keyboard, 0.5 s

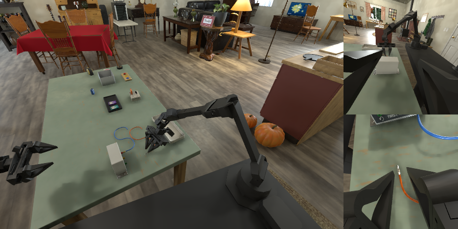R -125 674 524, -47 79 -38, -60 3 80, 24. L -438 479 342, 96 6 28, 28 9 -96, 66. Camera 697, 0 64 77, 100 0 0

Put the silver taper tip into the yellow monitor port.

R> a1 f1 w1 x9
